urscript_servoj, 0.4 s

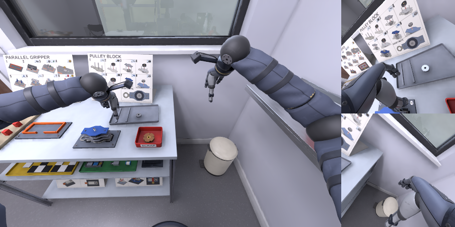R joints 87 29 -63 92 -124 95 -126, 619 -112 203, 0 0 -100, 100 0 0, 96, tips 15 -12 123, 21 106 124, 4 106 125, -13 107 122, -28 104 102. L joints 98 63 -93 114 59 -85 79, 547 316 110, -1 -1 -100, -89 -46 1, 65, tips 15 -6 124, 24 -86 125, 7 -87 125, -10 -40 63, -21 -39 59. Torso joints 631. Base. Camera 134 9 490, 74 8 -66, 11 -99 0
servoj([1.5224, 0.4986, -1.1053, 1.6108, -2.1670, 1.6652, -2.2027]) # right
rq_move(0) # right
set_thumb([0.015, -0.012, 0.123]) # right
set_index([0.021, 0.106, 0.124]) # right
set_middle([0.004, 0.106, 0.125]) # right
set_ring([-0.013, 0.107, 0.122]) # right
set_little([-0.028, 0.104, 0.102]) # right
servoj([1.7075, 1.0959, -1.6234, 1.9825, 1.0297, -1.4780, 1.3848]) # left
rq_move(81) # left
set_thumb([0.015, -0.006, 0.124]) # left
set_index([0.024, -0.086, 0.125]) # left
set_middle([0.007, -0.087, 0.125]) # left
set_ring([-0.010, -0.040, 0.063]) # left
set_little([-0.021, -0.039, 0.059]) # left
set_torso([0.631])
set_base([0.000, 0.000, 0.0000])

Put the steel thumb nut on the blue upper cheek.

servoj([1.5226, 0.4988, -1.1053, 1.6120, -2.1664, 1.6658, -2.2018]) # right
servoj([1.6456, 0.7284, -1.6430, 1.6492, 0.9837, -1.6132, 1.6699]) # left
rq_move(80) # left
set_thumb([0.015, -0.006, 0.125]) # left
set_middle([0.007, -0.086, 0.125]) # left
set_ring([-0.010, -0.040, 0.065]) # left
set_base([0.000, 0.000, 0.0001])
